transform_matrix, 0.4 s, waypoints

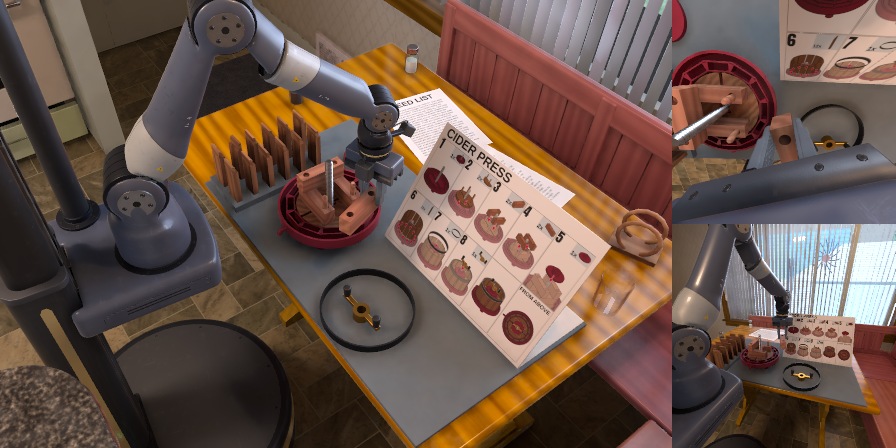R 497 -120 930, -1 -1 -100, 43 -90 0, 27. Base. Camera -15 -916 1862, 32 60 -73, 88 -48 0
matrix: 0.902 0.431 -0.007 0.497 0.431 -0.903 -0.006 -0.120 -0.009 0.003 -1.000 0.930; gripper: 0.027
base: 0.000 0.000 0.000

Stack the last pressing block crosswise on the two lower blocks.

matrix: 0.989 0.147 -0.004 0.510 0.147 -0.989 -0.003 -0.032 -0.005 0.003 -1.000 0.928; gripper: 0.018
